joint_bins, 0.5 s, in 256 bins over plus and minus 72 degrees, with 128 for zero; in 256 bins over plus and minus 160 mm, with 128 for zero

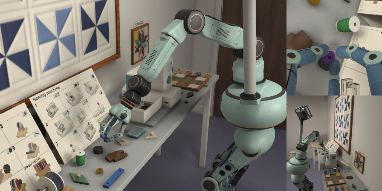R joints -56 56 79 80 -2 -28, 391 643 98, 34 57 -75, 93 -10 35, 16, tips 0 -18 147, 11 6 144, -16 9 147. Torso joints 285. Base. Camera -307 1694 817, 41 -82 -39, -89 -45 0

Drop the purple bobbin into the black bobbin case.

129 110 156 135 112 140 3 128 128 128 128 128 128 128 128 128 128 128 128 128
